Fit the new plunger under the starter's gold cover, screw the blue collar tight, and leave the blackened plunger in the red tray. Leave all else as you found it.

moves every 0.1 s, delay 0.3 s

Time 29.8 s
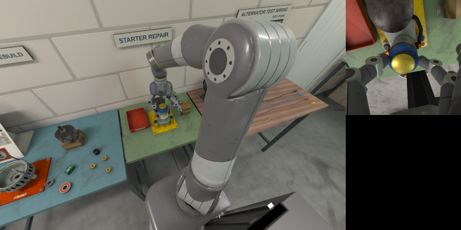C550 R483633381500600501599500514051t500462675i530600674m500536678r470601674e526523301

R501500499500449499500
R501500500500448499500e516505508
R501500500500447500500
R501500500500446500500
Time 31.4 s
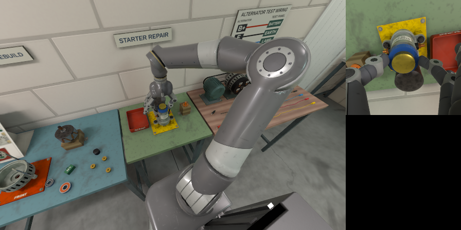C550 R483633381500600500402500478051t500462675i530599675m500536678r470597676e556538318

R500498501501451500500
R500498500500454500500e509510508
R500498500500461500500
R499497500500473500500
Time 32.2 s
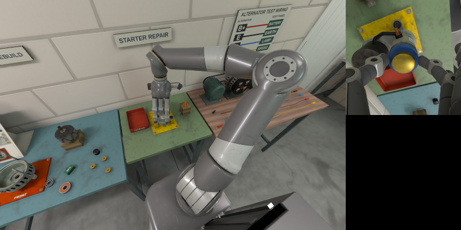C550 R483632380500600500500500400051t500462675i530599675m500536678r470594676e564547325

hold
hold
hold
R500500500
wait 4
R500498500500501500500t500513497m500478494
R500497500500502500500t500501500m500499500
R500498500500502500500t500499500m500501500
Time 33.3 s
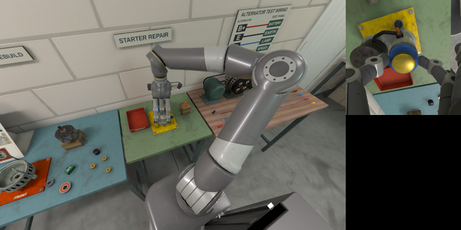C550 R483632381500600500503500400051t500462675i530599675m500536678r470594676e564547326

R500498500500503500500t500497500m500502500
R500499500500509500500t500496500m500502500
R500500499500515500500t500494500i500507496m500505500r500509496
R500500499500523500500i500514491r500519490
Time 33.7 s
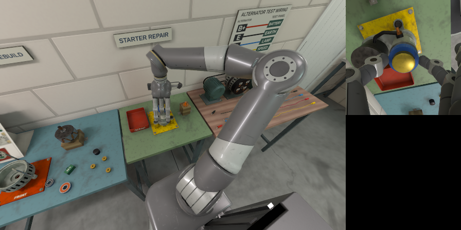C550 R483632381500600500501500400054t500461676i530599675m500539679r470594676e564547325

R500500500500532500500i500519487r500517490
R499500500500540500500i500517488m500501499r500516489e493492494
R500500500500546500500i500511491r500512491
R500500500500549500500i500506495r500511492
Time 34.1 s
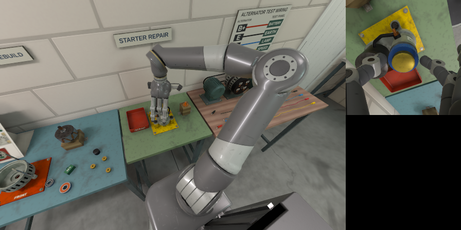C550 R483632381500600500484500401062t500457675i530603673m500542679r470599674e563545324

R500500500500550500500i500503497r500506496
R500500500500550500500i500502498r500504497e489489490
R500500500500551501500r500501499
R500500500500551501500i500501499
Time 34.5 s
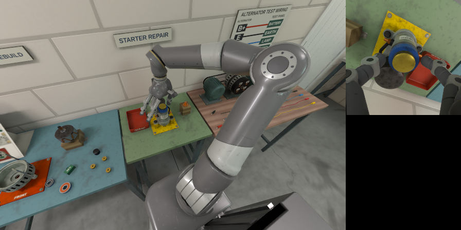C550 R483632381500600500421500438066t500455675i530622659m500544678r470621660e558540320

R500499499500552500500r500501499
R500500500500553500500r500503497e482487487
R500500500500553500500
R501500500500553501500
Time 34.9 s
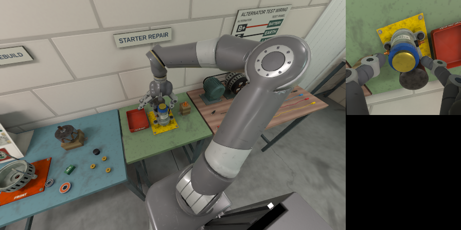C550 R483632381500600500400500502066t500454675i530624657m500544678r470623658e552535315

R500500500500554501500e479489486
R500500499500555500500
R500500500500555500500e480492489
R499500500500554500500
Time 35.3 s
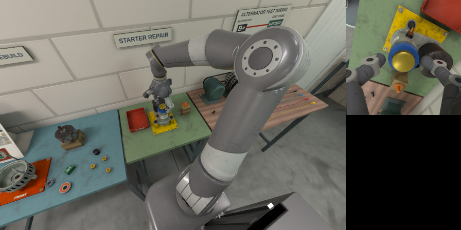C550 R483632381500600500441500581066t500454675i530624657m500544678r470622659e542529309

R500500500500552500500
R500500500500551500500e486496492
R500500500501551500500
R501500500501551500500
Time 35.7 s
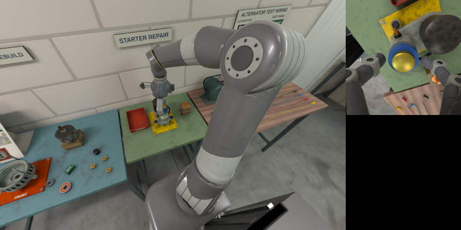C550 R483632381500600500521500598066t500454675i530624657m500544678r470622659e533525305

R500500500500550500500e493498497
R499500500500549500500
R501501501500549500500
R500500500500548500500
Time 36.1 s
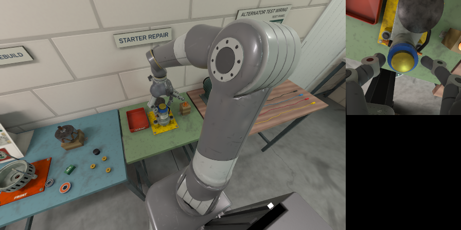C550 R483632381500600500585500553066t500454675i530624657m500544678r470622659e527524301

R499500500500548500500
R500500500500549500500e497500498
R500500500500549500500
R500500500500544500500
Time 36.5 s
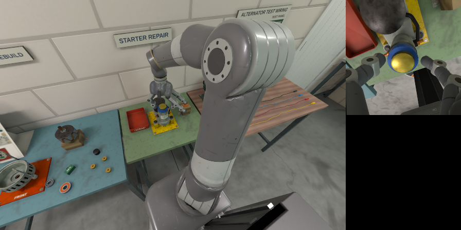C550 R483633381500600500599500490066t500454675i530624657m500544678r470622659e524523300

R500500500500537500500
R500500500500523500500
R500500500500509500500
hold
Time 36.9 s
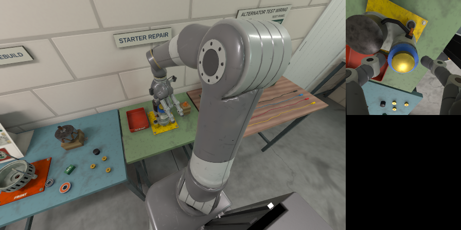C550 R483632381500600500560500420066t500454675i530624657m500544678r470622659e522523299

hold
Rt500506500m500495500r500502498
Rt500508500m500492500
Rt500509499i500497503m500486498r500501499
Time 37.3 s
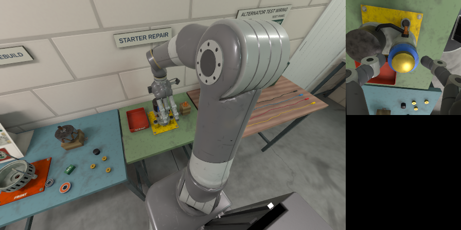C550 R483632381500600500541500409066t500454675i530624657m500544678r470622659e522523299

Rt500503500i500501500m500497500r500503497
Rt500506499i500499501m500490498r500503497
Rt500518496i500496503m500473493r500499500
Rt500529491i500493506m500457484r500496503
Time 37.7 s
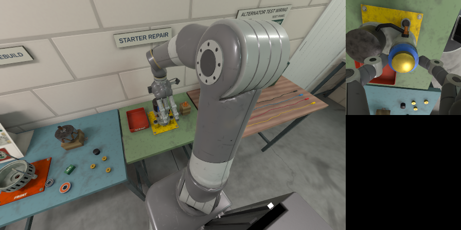C550 R483632381500600500542500409054t500460675i530623658m500537678r470621660e522523299

R500500500t500530490i500493505m500456482r500494505
R500500500500496500500t500531490i500494504m500455481r500495504
R500500500500484500500i500496503m500455482r500496502
R500500500500470500500i500499500r500497502
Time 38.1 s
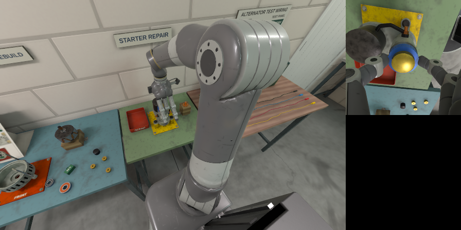C550 R483632381500600500542500409050t500462675i530616665m500536677r470614666e522523299

R500500500500460500500i500501499m500456482r500497502e506500502
R500500500500454500500r500494504
R500500500500451500500t500529491i500495503r500496503
R500500499500451500500
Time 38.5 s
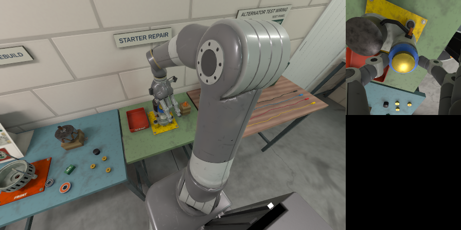C550 R483632381500600500569500428050t500462675i530608670m500536677r470609669e522523299

R500500499500451500500e507501502
R501500500500451500500i500497502m500456483r500502498
R501500500500451500500
R501500500500450500500m500457483r500501499e509502504
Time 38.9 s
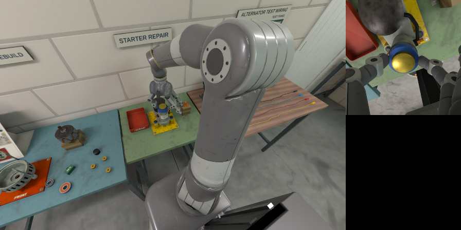C550 R483632381500600500600500493050t500462675i530604672m500536677r470606672e524523300

R501500500500449500500r500496502
R501500500500449500500i500501499r500494503e512503505
R501500500500448500500
R501500500500447500500i500500499r500495502e516505508
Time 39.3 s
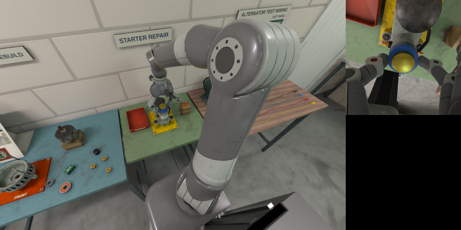C550 R483632381500600500582500557050t500462675i530602674m500536677r470607671e528524302

R501500500500447499500i500498501r500495502
R501500500500447500500i500496502r500495502e520507511
R500500500500446500500i500495502r500496502
R501500500500446500500e523510513
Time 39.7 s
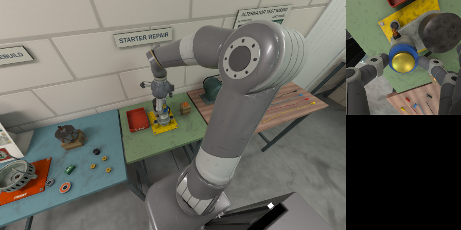C550 R483632381500600500506500600050t500462675i530602673m500536677r470599674e534525304

R500500500500447500500
R500500500500447500500i500498501e523513515
R500500500500447499500
R500500500500448499500
